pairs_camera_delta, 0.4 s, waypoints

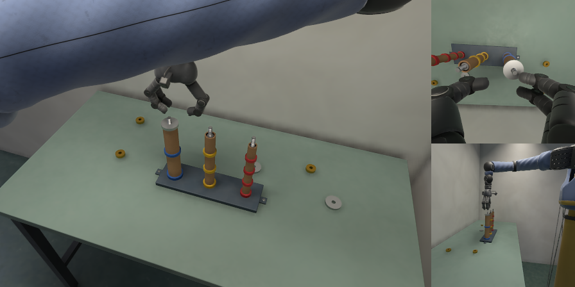R -103 -93 890, -3 70 71, -95 -24 20, 52, tips 0 -37 161, 15 37 164, -15 37 164. Base. Camera 859, 2 -71 -71

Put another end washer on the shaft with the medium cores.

position x=+145 y=+39 z=+71 rotation rx=-0.1 ry=+0.0 rz=+0.1 grip=+1 thumb thumb_x=+0 thumb_y=+0 thumb_z=-1 index index_x=+0 index_y=+0 index_z=+0 middle middle_x=+0 middle_y=+0 middle_z=+0 | base forward=+0 left=+0 turn_left=+0.0
